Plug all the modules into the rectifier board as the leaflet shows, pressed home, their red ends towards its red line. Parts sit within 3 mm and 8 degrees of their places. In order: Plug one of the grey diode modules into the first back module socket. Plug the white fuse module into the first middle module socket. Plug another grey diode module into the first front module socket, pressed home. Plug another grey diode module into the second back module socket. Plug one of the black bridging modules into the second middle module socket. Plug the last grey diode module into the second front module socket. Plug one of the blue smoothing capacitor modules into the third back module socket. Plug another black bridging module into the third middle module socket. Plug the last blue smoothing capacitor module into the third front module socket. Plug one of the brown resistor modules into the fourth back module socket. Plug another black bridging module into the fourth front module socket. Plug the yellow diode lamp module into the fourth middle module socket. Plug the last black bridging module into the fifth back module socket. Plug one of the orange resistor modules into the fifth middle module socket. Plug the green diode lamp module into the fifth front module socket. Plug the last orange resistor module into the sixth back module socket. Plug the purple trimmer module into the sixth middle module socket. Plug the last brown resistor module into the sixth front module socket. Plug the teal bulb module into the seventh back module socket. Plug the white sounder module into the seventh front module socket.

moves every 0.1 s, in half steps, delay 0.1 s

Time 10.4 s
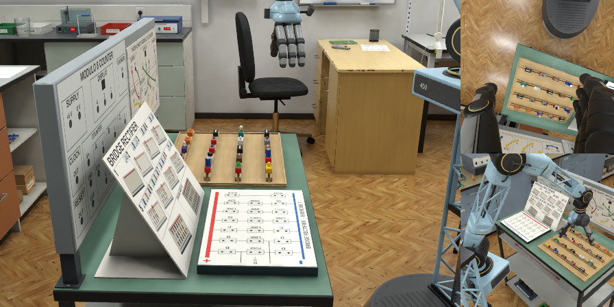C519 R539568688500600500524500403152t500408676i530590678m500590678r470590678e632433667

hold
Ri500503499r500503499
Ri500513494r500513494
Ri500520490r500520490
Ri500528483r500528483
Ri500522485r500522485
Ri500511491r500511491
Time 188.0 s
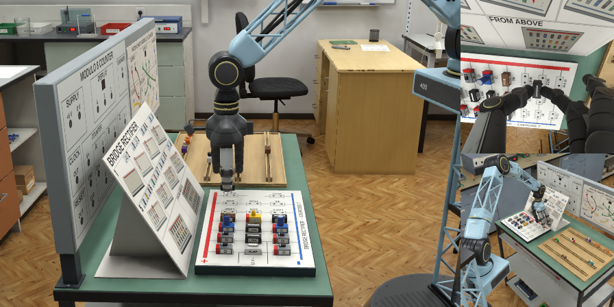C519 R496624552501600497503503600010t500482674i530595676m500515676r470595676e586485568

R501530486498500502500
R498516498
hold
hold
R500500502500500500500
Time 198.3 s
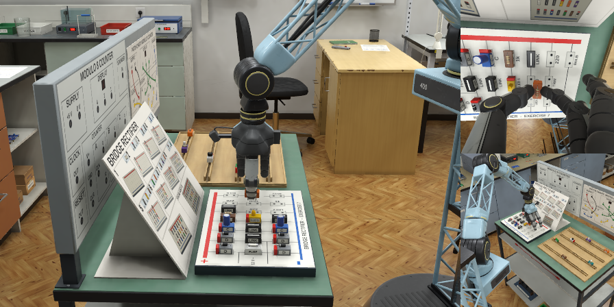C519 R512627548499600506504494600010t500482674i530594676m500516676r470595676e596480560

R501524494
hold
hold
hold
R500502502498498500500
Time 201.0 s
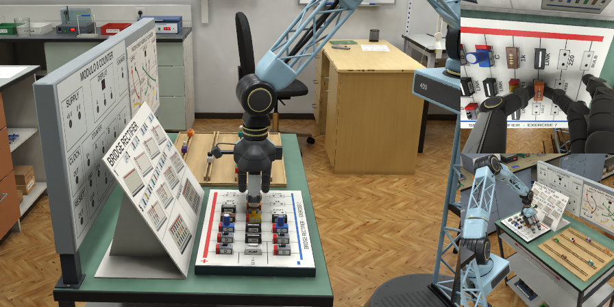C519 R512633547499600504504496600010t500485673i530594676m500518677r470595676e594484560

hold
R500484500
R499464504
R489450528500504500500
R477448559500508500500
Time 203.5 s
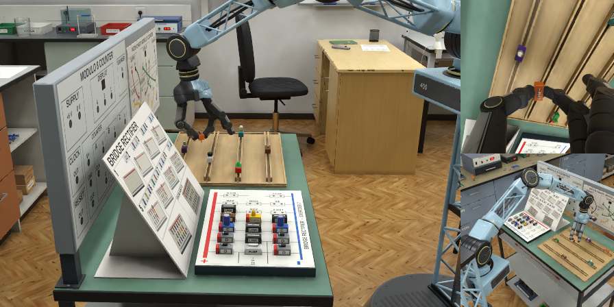C519 R470621651514599502596486523010t500485673i530594676m500518677r470595676e557505608

R458508606500534498500
R459514604498530500500
R462528597498522500500
R467538583500514500500
R479546549
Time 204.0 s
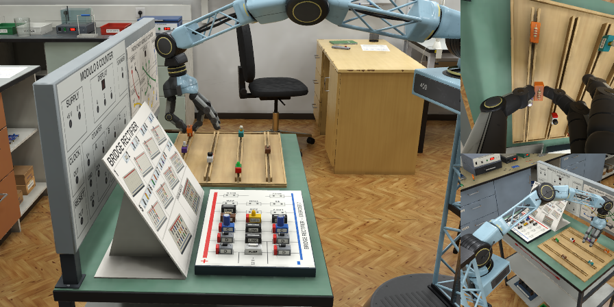C519 R460626677516599498599484500010t500485673i530594676m500518677r470595676e549523633

R491542519500502502500
R500524500
hold
R500500500
hold
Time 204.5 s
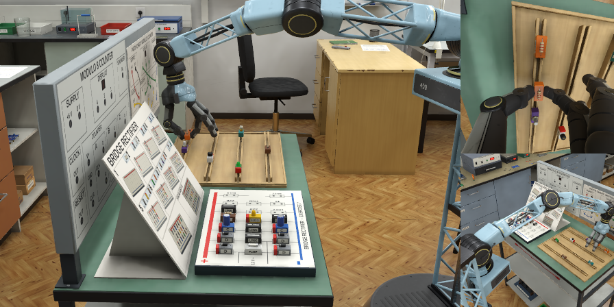C519 R459632679515599498599485499010t500485673i530594676m500518677r470595676e548528636

hold
R500500500500500502500
R500502500501500504500
R500510500501500504500
R502516498
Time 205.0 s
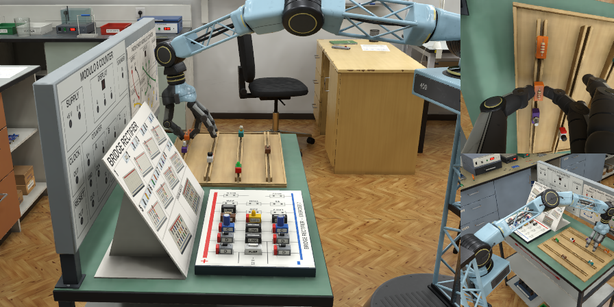C519 R458633679513599498599487499010t500485673i530594676m500518677r470595676e548527635

R502520498
R500518500
hold
hold
hold
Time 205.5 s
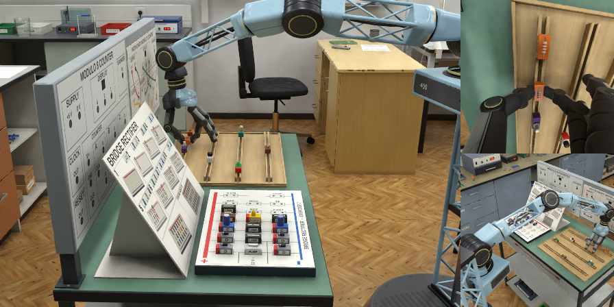C519 R458636679513599498599487499010t500485673i530594676m500518677r470595676e548528635

R500500500t500524488m500458477
Rt500508497m500484495
Rt500499500m500499500
Rm500500499
R500500500t500499500m500500499
R500496500500500502500
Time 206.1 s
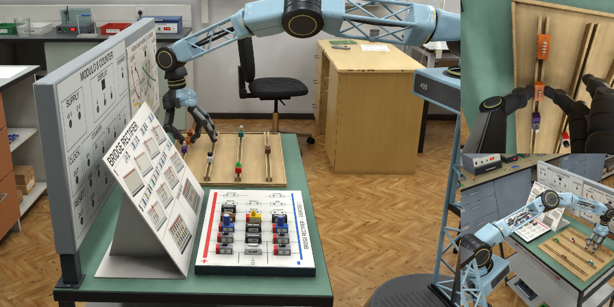C519 R458636679513599498599487499015t500483673i530594676m500521678r470595676e548528635

R502480500501500508500t500496500i500502499m500501500r500502499e504470476
R504466499501502514500t500490501i500511495m500506500r500511494e511442463
R507458497503504517500t500483502i500517491m500511500r500519489
R508460499503504517500t500485502i500520488m500511500r500520488
R504476501502502511500i500518488r500517488
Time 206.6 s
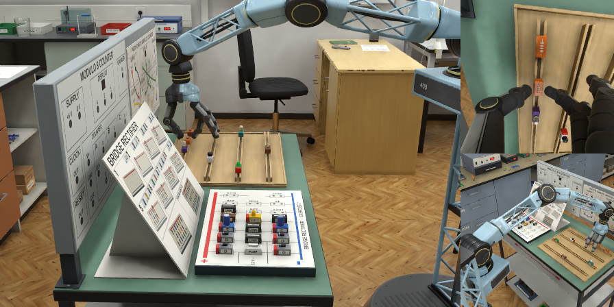C519 R459630679503600499600497497034t500472675i530607670m500529678r470608669e551515627

R502490500i500512491r500511491
Ri500508494r500508494
R500500500i500504496
hold
hold
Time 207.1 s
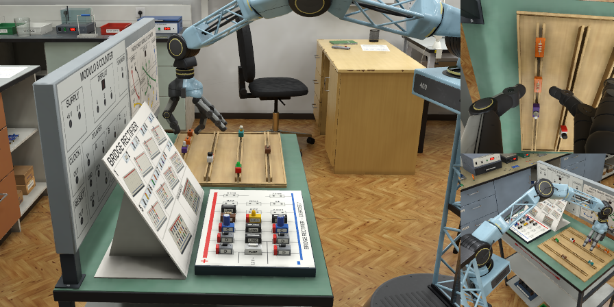C519 R459627679500600500600500496045t500465676i530623658m500534678r470625657e552513626

R502516498500502500500t500503500i500501499m500497500r500500499
R503528496t500507500m500494500
R503534496t500510500m500491500
R500528498t500511500m500489500
R502516500t500512500m500489500
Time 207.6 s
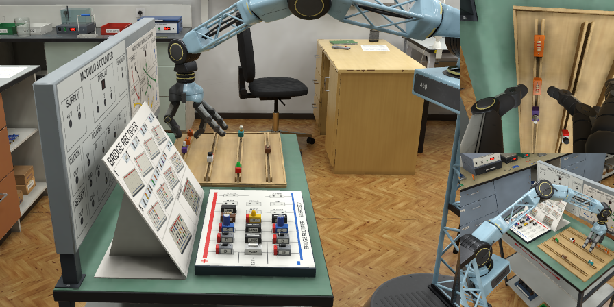C519 R460633678500600500600500496032t500472676i530624657m500527678r470620661e551516626

Rt500510500m500489500
Rt500509497i500498502m500487496r500504496
Rt500521491i500495504m500469485r500501499
Rt500532482i500493506m500453469r500498502
R500500500t500534480i500492506m500450465r500495504
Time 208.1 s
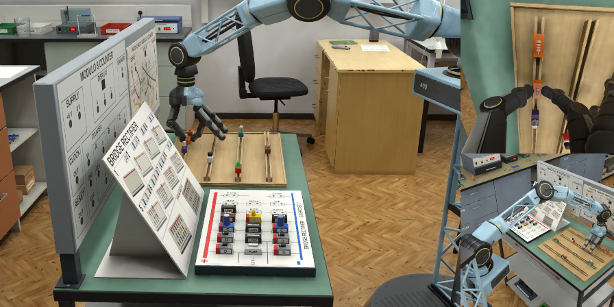C519 R460634679500600500600500495012t500482675i530621660m500517677r470617663e551516626

Rt500535480i500492506m500449465r500494504
Rt500534481i500492506r500494504
R500496500i500492505r500494504
R500482500i500492505r500493505
R501464494i500492505r500493504
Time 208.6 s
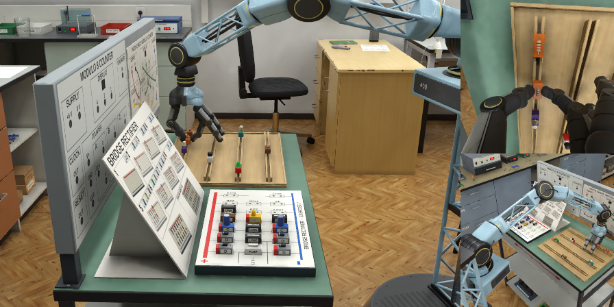C519 R460634679500600500600500495010t500483674i530609668m500517677r470609669e551515626

R512450470502498498500i500492505r500497502
R523446441502492498500i500492504
R531454416500482498500i500492504r500499501
R540470404500474498500i500494503r500499500
R541486396500468498500r500501499
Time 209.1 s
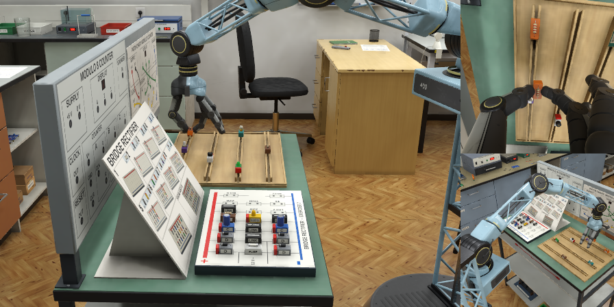C519 R465622665500600500600500504010t500483674i530597675m500517677r470605672e557501614

R542494392501466496500
R541498396501464496500r500498501
R539500399501462496500e533470439
R538500401501462496500e533472443
R538500403501462496500r500497501e532474449
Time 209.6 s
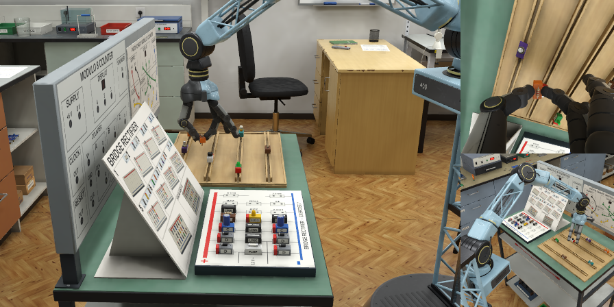C519 R476621638502600501593498536010t500483674i530595676m500517677r470603673e566491597

R537498407500462498500e533472455
R537500409500462498500r500497501
R535498409500462498500r500496502
R535500409501462496500
R535500409501462496500r500496502
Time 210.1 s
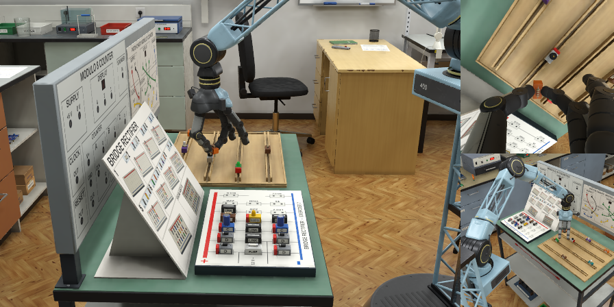C519 R485621614502600503575496566010t500483674i530595676m500517677r470598675e575484586

R537500409502462498500
R537498407502462498500
R537500407500462498500
R536500405500462498500
R538500403502462498500
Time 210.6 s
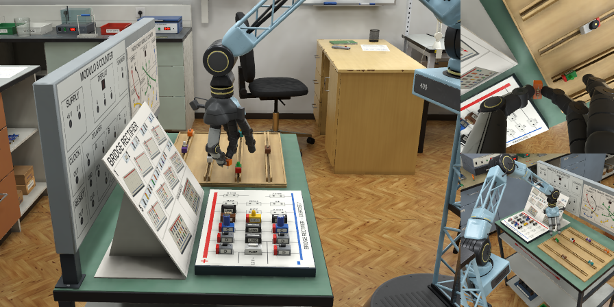C519 R495621589502600505548494588010t500483674i530595676m500517677r470595676e584480576

R541500398502462498500
R542502394500462498500
R541504396500466500500
R541508398502470500500
R541518400502476500500
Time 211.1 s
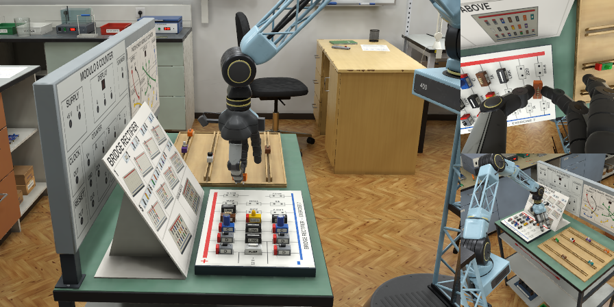C519 R506622563501600508516492598010t500483674i530595676m500517677r470595677e594478565

R534528413500482500500
R522536445500490500500
R510538477
R501524494
R498508500
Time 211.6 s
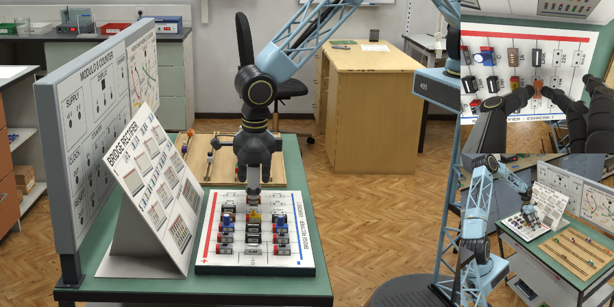C519 R512630547500600509505491599010t500483674i530595676m500517677r470595677e596484558

hold
hold
R502502502498500500500
R502506502
R502512502498500500500
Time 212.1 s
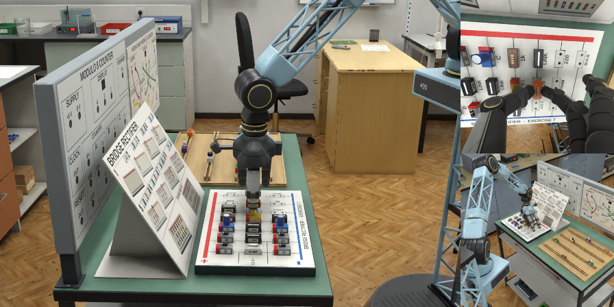C519 R512630547500600508505492600010t500483674i530595676m500517677r470595677e595483559

R500518500
R500518500
R502516500
Rt500533482m500448464
hold
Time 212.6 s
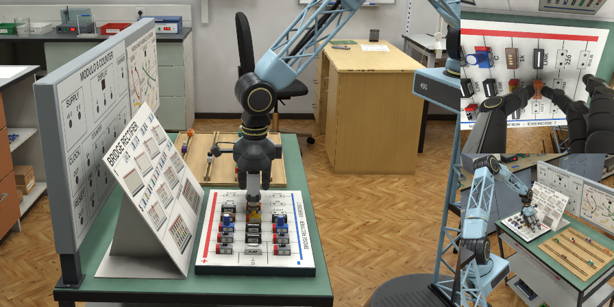C519 R512633547500600507505493600010t500483674i530595676m500517677r470595677e594485559

hold
R500518500
R502526502
R502534502t500533481m500449465
R502542502
R500538502
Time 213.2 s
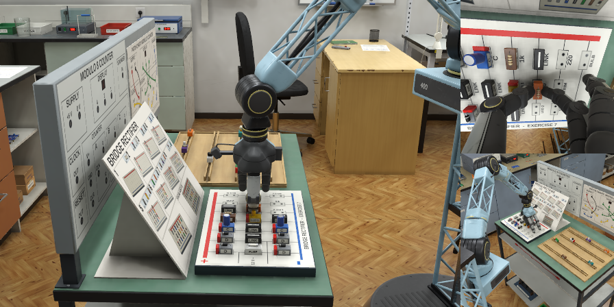C519 R512635547500600507505493600010t500484673i530595676m500517677r470595677e593486559

R502534502
R502518502
R502504502
R502502502
R502502500
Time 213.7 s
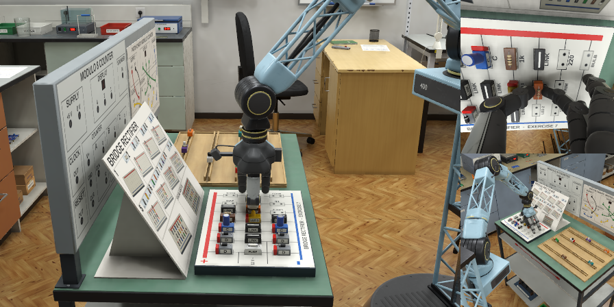C519 R512635547500600507505493600010t500484673i530595676m500517677r470595677e594486559

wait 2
R502502500t500518492m500471486
R502500502t500501500m500499500
R502498502t500499500m500500501
R502496502m500501500
R502484502t500500499
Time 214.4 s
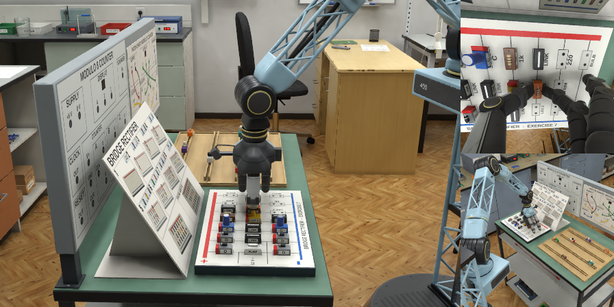C519 R512634547500600507505493600015t500481674i530595676m500519678r470595677e594485559

R501466506500498500500t500500499
R497450526500490500500t500497499i500502499m500504499r500502499
R493448548500482500500t500490501i500515492m500509500r500515491
R491460561498474500500t500486502i500517491m500513501r500517491
R493476562498466500500t500487502i500519488m500511501r500516490
